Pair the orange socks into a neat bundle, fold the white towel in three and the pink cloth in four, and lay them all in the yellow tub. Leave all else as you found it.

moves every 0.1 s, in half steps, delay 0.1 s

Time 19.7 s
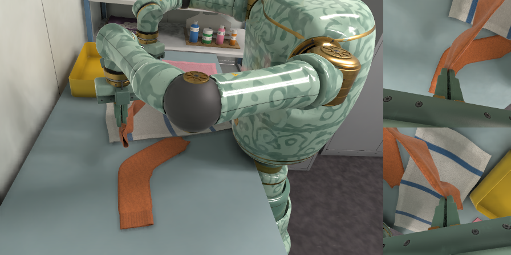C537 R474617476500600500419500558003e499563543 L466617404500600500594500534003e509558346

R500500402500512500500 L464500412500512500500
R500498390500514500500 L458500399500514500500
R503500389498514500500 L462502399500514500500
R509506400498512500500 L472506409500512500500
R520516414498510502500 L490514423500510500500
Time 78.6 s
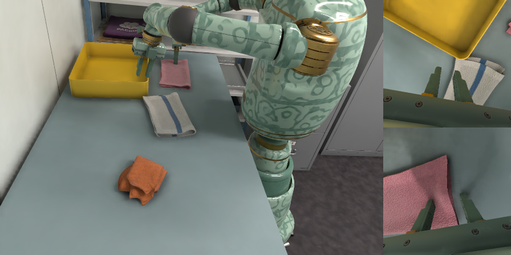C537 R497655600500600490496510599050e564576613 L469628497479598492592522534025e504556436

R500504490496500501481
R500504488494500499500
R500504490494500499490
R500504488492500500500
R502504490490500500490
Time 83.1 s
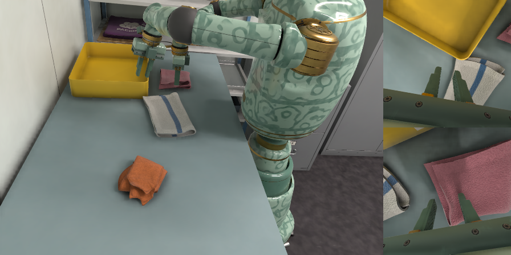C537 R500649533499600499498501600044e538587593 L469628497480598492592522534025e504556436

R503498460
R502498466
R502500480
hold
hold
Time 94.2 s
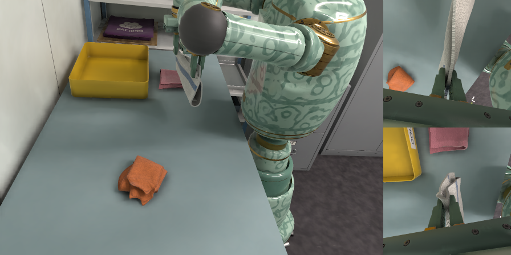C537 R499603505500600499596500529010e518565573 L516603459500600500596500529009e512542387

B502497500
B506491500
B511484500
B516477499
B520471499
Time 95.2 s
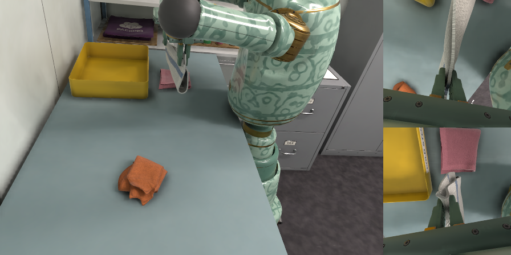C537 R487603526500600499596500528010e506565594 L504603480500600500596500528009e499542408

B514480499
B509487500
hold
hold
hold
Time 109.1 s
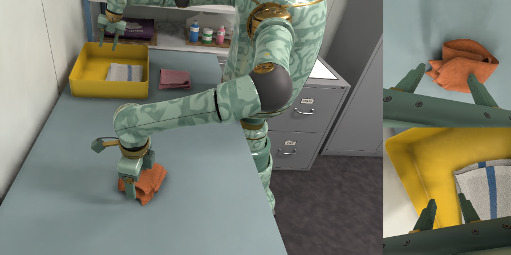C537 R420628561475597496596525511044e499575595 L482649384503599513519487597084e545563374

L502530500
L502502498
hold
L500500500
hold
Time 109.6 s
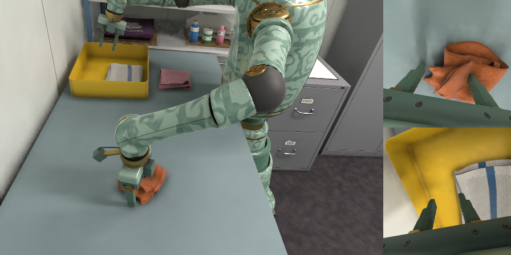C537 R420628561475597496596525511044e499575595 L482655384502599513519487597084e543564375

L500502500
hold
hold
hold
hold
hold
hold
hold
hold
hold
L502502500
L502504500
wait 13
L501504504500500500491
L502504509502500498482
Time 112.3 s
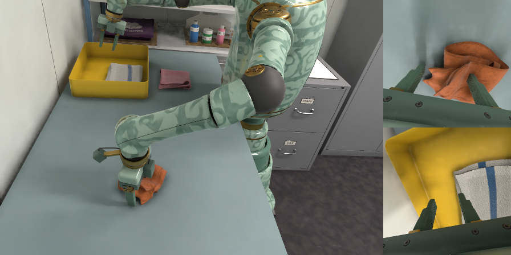C537 R420628561475597496596525511044e499575595 L482655384502599513518487597076e543564375

L504504511504500499500
L502502509504500499490
L504502511504500499500
L502502509504500499490
L504504511504500499500
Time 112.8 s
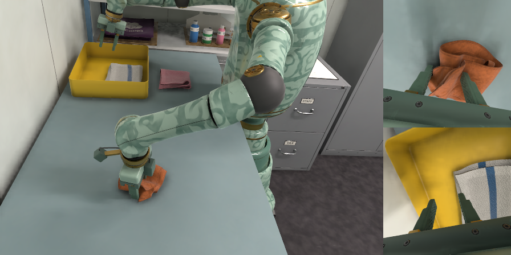C537 R420628561475597496596525511044e499575595 L482655387503598517518482597048e542564375

L504504511504500499491
L504504513
L502506511500500500490
L504506511
L504508509498500500490
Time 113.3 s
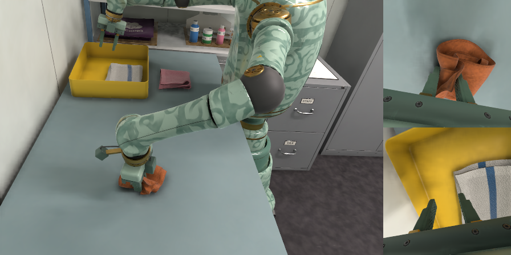C537 R421628561475597496596525511044e499575595 L483655390504598520518480596028e543564375

L504508511
L502510509498502500490
L504512513500502500490
L502512511500500500493
L502512509500500500493
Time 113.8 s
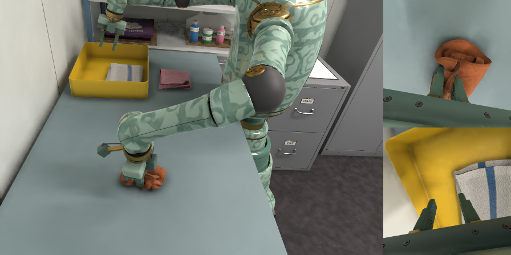C537 R421628561475597496596525511044e499575595 L483655392504598520518480596012e543564375

L502512509498500500494
L503500515498502500494
L506486523498502500494
L506462536496500501500
L508438544493500503500
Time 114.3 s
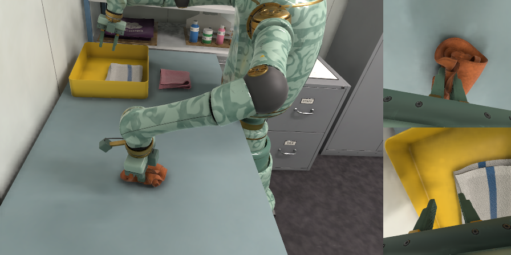C537 R420628561475597496596525511044e499576595 L484651396504598518518482597011e545563374

L511420549489500502500
L512410547489500502500
L509402540487500502500
L506394534487500502500
L505392519488500500500
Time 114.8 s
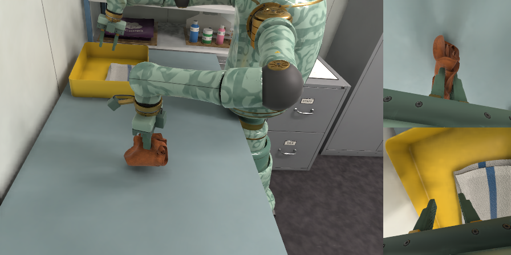C537 R420628561475597496596525511044e499575595 L486628407501600507518493598011e550560373

L502394509488500500500
L502414502490500500500
L502440502494500501500
L502470500
L500488500
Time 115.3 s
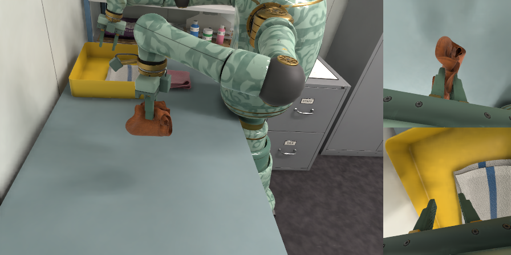C537 R420628561475597496596525511044e499575595 L486609408500600500518500598011e550558373

hold
hold
L502500500498500500500
hold
hold
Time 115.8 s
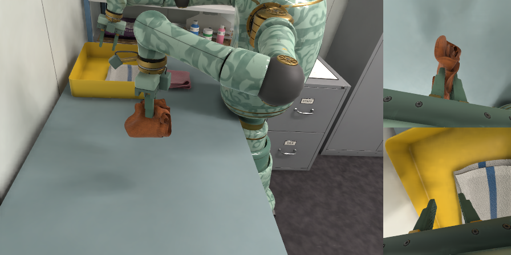C537 R420628561475597496596525511044e499575595 L486609408500600500518500598011e549558373

hold
hold
hold
hold
hold
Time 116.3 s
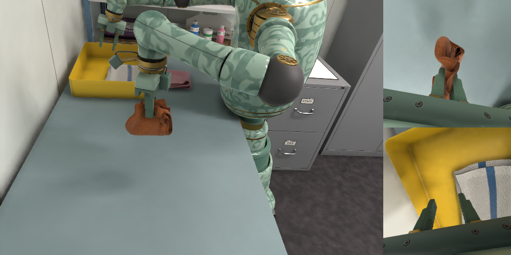C537 R420628561475597496596525511044e499575595 L486609408500600500518500598011e549558373

hold
hold
hold
hold
hold
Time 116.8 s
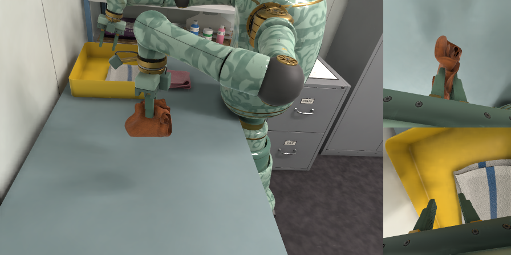C537 R420628561475597496596525511044e499575595 L486609408500600500518500598011e549558373

hold
hold
hold
hold
hold
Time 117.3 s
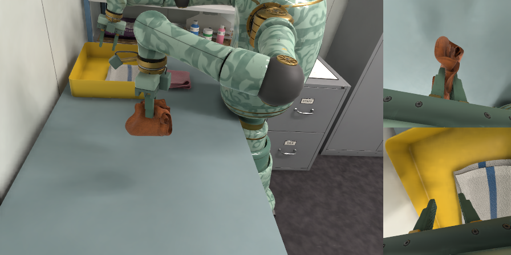C537 R420628561475597496596525511044e499575595 L486609408500600500518500598011e549558373

hold
hold
hold
hold
hold
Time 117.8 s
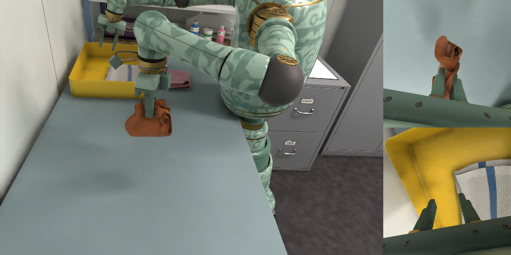C537 R420628561475597496596525511044e499575595 L486609408500600500518500598011e549558373

hold
hold
hold
hold
hold
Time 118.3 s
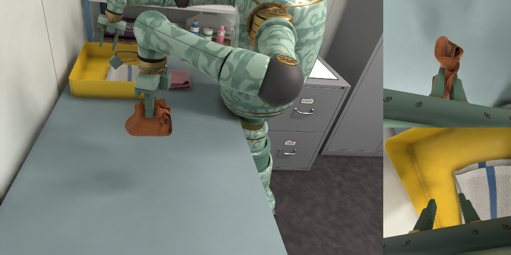C537 R420628561475597496596525511044e499575595 L486609408500600500518500598011e549558373

hold
hold
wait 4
R516498491500500498500
R537496478501500494500
R562494461502500490500
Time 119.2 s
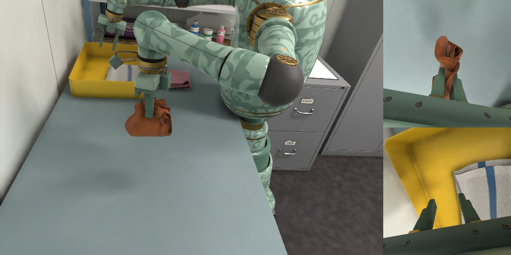C537 R422628560476597496596524511044e500576596 L486609408500600500518500598011e549558373

R583492446503500486500
R595492440503500486500
R597492437501500484500
R599492437501500484500
R597492437501500484500
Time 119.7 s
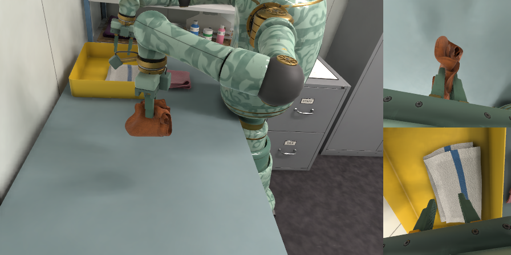C537 R444626545487599498599513511044e501575599 L486609408500600500518500598011e549558373

R595492438501498484500e495508483
R588492443501498484500
R567494458502500488500
R544498472501500492500
R523500486
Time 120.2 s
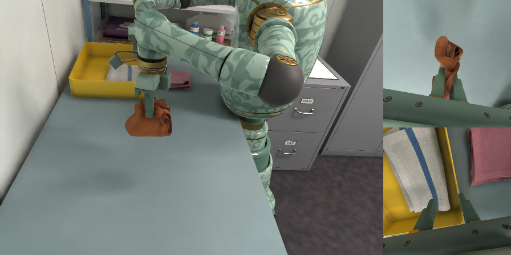C537 R465625531498600500599502512044e499577595 L486609408500600500518500598011e549558373

R509500496
hold
hold
B500500498
B499501491
B498501480
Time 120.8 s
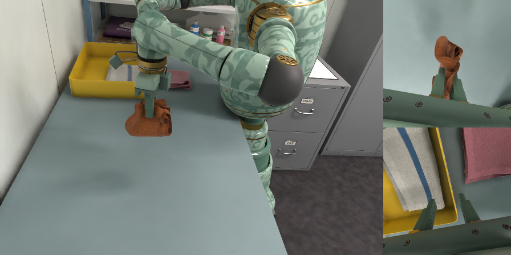C537 R467625530499600499599501512044e500577595 L486609409500600500518500598011e549558373

B497502468
B496502458
B495503449
B494504440
B493504433
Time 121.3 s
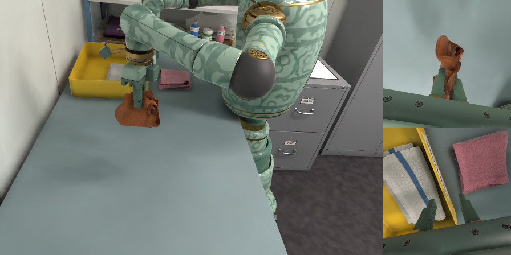C537 R473625546499600500600501497044e517577606 L475609422500600500532500595011e529558379

B493504427
L502498500500502500500 B492505422
B492505419
B492505417
B492505417
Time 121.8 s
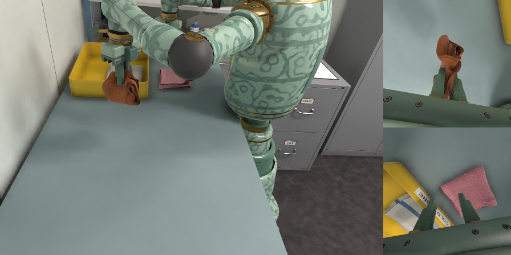C537 R490625572499600500595501470044e551577618 L459609453500600500557500582010e498558397

B492505419
B492505422
B493505426
B493504431
B494503439
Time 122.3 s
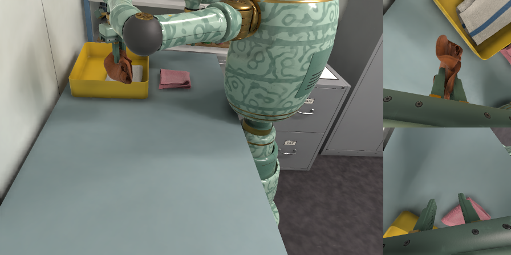C537 R516625593499600500583501444044e585577620 L451609488500600500578500563010e474558422

B495503447
B496503457
B497502466
B498501477
B499501488
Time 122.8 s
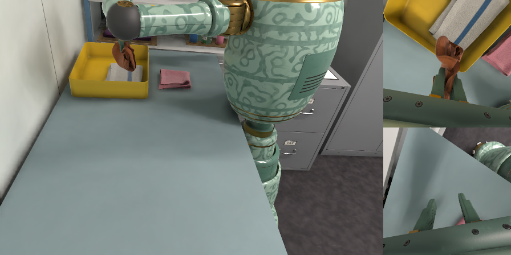C537 R533625602499600500573501431044e604577618 L452609508500600500587500549010e465558438

hold
hold
hold
hold
hold
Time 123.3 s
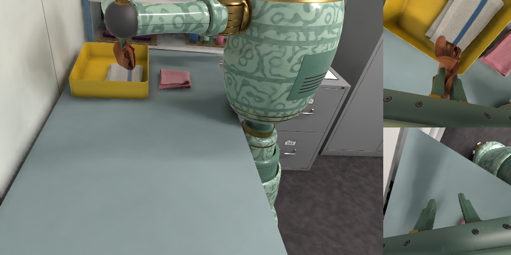C537 R534625602499600500572501431044e604577617 L452609510500600500588500548010e464558439

hold
hold
hold
hold
hold
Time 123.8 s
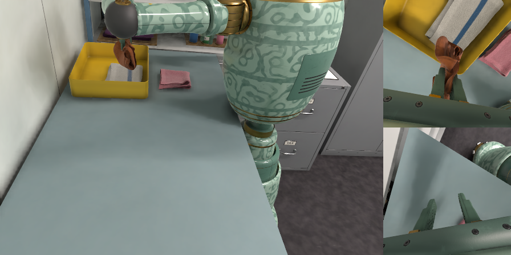C537 R534625602499600500572501431044e604577617 L452609510500600500588500548010e464558439

hold
hold
hold
hold
hold
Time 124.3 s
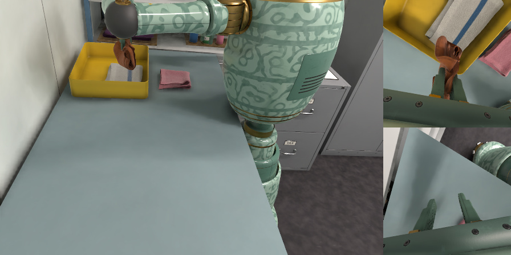C537 R534625602499600500572501431044e604577617 L452609510500600500588500548010e464558439

hold
hold
hold
hold
hold
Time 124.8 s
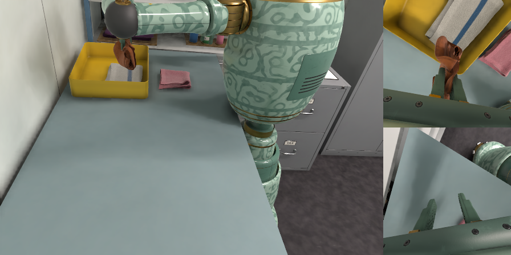C537 R534625602499600500572501431044e604577617 L452609510500600500588500548010e464558439

hold
hold
hold
hold
hold
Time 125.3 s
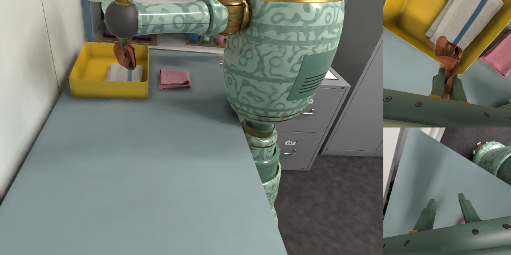C537 R534625602499600500572501431044e604577617 L452609510500600500588500548010e464558439

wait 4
L494500499500512500500
L486500499500524500500
L476500500500542500500
L467500500500556500500
L462500499500564500500
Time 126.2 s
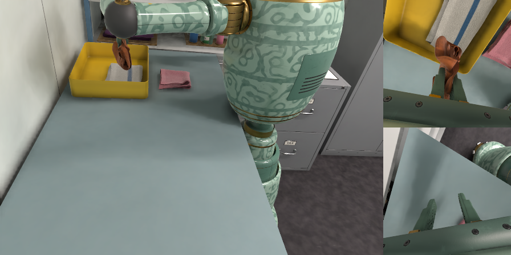C537 R534625602499600500572501431044e604577617 L447609510500600500597500522010e464558440

L460500499500566500500
L460502499500566500500
L460502499500566500500
L459500501502566500500
L461500501502566502500
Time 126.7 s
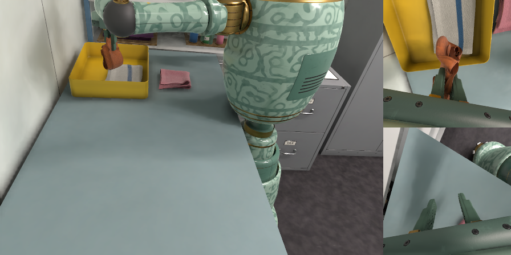C537 R534625602499600500572501431044e604577617 L436610510501600500594499465010e462558443

L462500499500568502500
L460500499500568500500
L460500499500566500500
L462502499500566500500
L462502499500566500500
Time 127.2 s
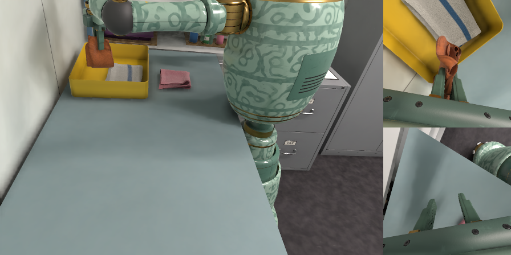C537 R534625602499600500572501431044e604577617 L426610509500600499558499419010e461558447

L461502501500566500500
L464510497500560502500
L471526494500552502500
L482554488500534500500
L492576486500518500500
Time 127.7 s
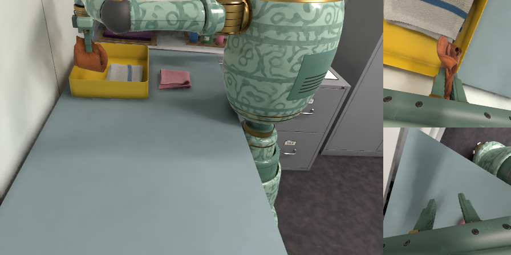C537 R534625602499600500572501431044e604577617 L417614509500600499516499401010e459559450

L498588491
L500586502e496510511
L499572526e490512533
L495556548
L495550558
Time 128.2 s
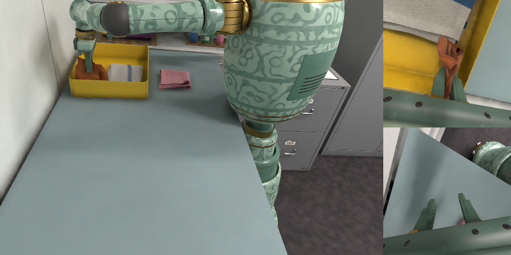C537 R534625602499600500572501431044e605577617 L416637512501600499512499401010e457564456

L493544558
L495532546
L498518530502500500534
L499506514
hold
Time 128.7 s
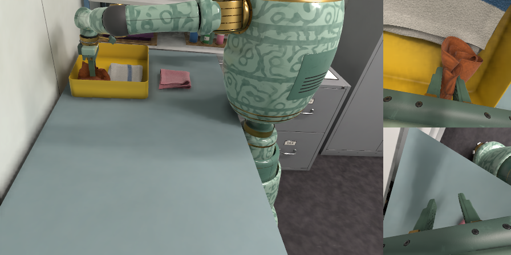C537 R534625602499600500572501431044e604577617 L415644523501600500512500401044e456568467

hold
L502500502
L499500514
L496498530
L496498544
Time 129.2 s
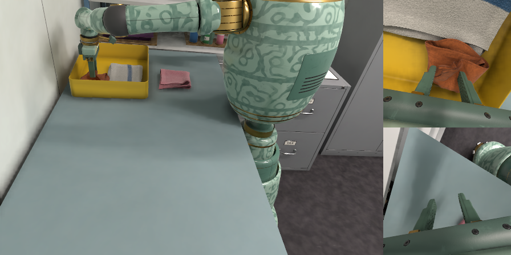C537 R534625602499600500572501431044e604577617 L415645525501600500512500401044e456568468

L495498550
L495498546
L497498538
L498498522
hold
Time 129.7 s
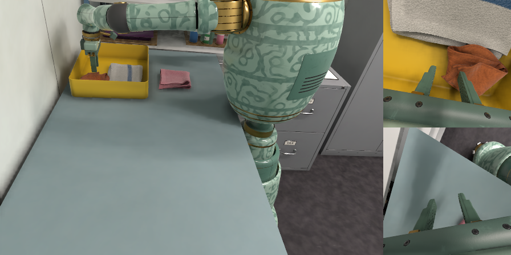C537 R534625602499600500572501431044e604577617 L414645536501600500512500401044e455570481

L500498500
hold
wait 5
L500488498
L500474498
L500454500
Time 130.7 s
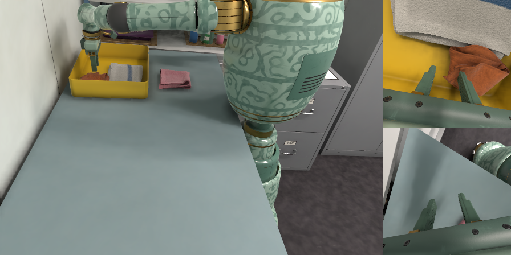C537 R534625602499600500572501431044e604577617 L413643536500600500512500401044e455569480

L504444501500500500504
L519448506
L539462511498502502504
L569470521496502501500
L596476530494504499500
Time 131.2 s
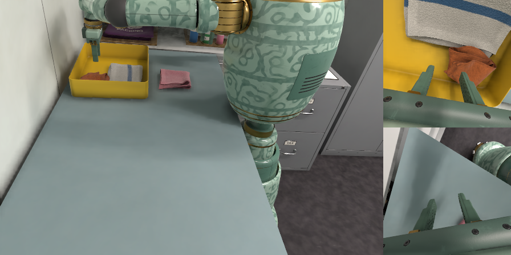C537 R534625602499600500572501431044e604577617 L419632538499600499511499401051e455563476

L611484535494504499500
L617494536494504499500
L619500537494504499500
L617500538494504499500
L619500539494504499500
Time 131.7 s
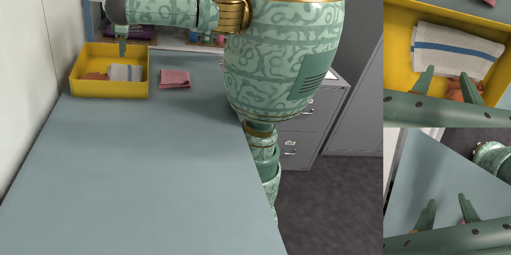C537 R534625602499600500572501431044e604577617 L448629547500600494508494400051e455563481

L617500538494504499500
L619500537494504497500
L619500537494504497500
L617500536494504499500
L611504535494504499500
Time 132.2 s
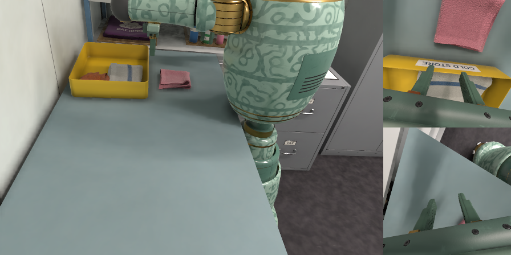C537 R534625602499600500572501431044e604577617 L479629557500599489504489401051e457565497

L594520530496504499500
L571538521496504499500
L544556514
L527568509
L513558505
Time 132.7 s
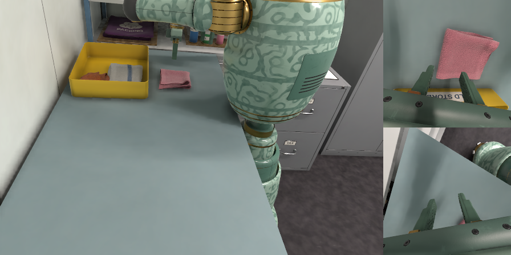C537 R534625602499600500572501431044e604577617 L498638563500599485501485401051e463572510

L508540501
L504520501
hold
hold
hold
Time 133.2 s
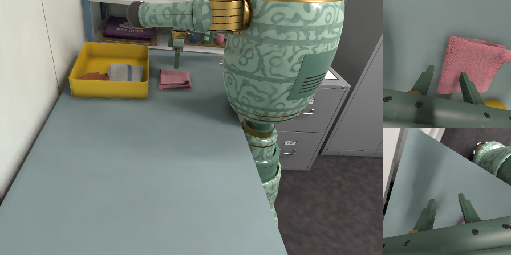C537 R534625602499600500572501431044e604577617 L500646564500599485501485401051e464575511

L495508495
L488526486
L487542483
L492546488
L499536496
L502520498
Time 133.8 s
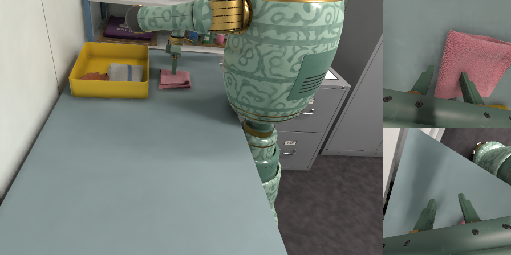C537 R534625602499600500572501431044e605577617 L497653561500599485501485401051e464579509

hold
hold
hold
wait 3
L501504494498500500489
L500504490494500499479
